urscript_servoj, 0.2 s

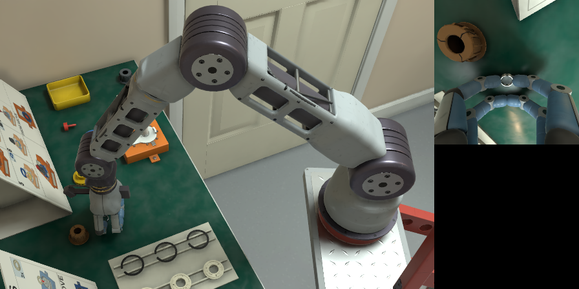R joints 2 48 102 0 33 86, 837 -24 -2, -5 0 -100, 3 -100 0, 16, tips 18 -15 130, 18 17 130, -18 6 130, -18 -6 130. Torso joints 400. Camera 659 692 1165, -5 -64 -77, -100 0 6
servoj([0.0417, 0.8364, 1.7807, -0.0051, 0.5763, 1.5066])
rq_move(223)
set_thumb([0.018, -0.015, 0.130])
set_index([0.018, 0.017, 0.130])
set_middle([-0.018, 0.006, 0.130])
set_ring([-0.018, -0.006, 0.130])
set_torso([0.400])

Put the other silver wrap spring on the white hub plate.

servoj([0.0451, 0.8296, 1.7836, -0.0056, 0.5815, 1.5038])
rq_move(253)
set_thumb([0.018, -0.009, 0.127])
set_index([0.018, 0.006, 0.125])
set_middle([-0.018, -0.004, 0.124])
set_ring([-0.018, 0.003, 0.124])
